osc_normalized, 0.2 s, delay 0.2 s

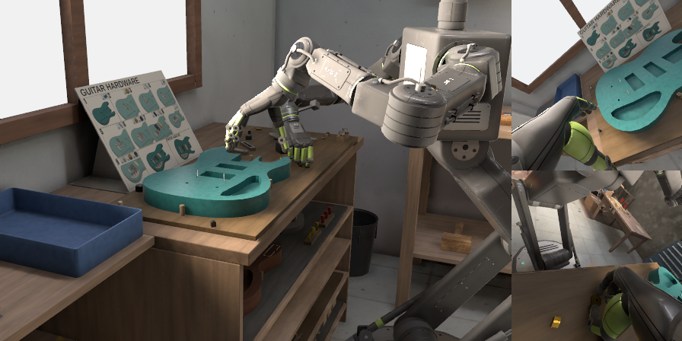R 339 -241 7, -1 0 -100, -37 93 0, 8, tips 17 29 106, 18 61 107, 7 43 71, -10 41 63, -21 39 57. L 479 177 184, 0 0 -100, -95 30 0, 96, tips 15 12 123, 21 -106 124, 4 -106 125, -13 -107 122, -28 -104 102. Base. Camera 520 1389 496, -3 -96 -29, -100 2 1

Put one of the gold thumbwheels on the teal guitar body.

[0.000, -0.003, -0.003, 0.000, 0.000, 0.000, 1.00, 0.000, 0.000, 0.000, 0.000, 0.000, 0.000, 0.000, 0.000, -0.010, 0.001, -0.001, -0.016, 0.000, 0.000, 0.000, 0.000, 0.000, 0.000, 0.000, 0.000, 0.000, -1.00, 0.000, 0.000, 0.000, 0.000, 0.000, 0.000, 0.000, 0.000, 0.000, 0.000, 0.000, 0.000, 0.000, 0.000, 0.000, 0.000, 0.000, 0.000]
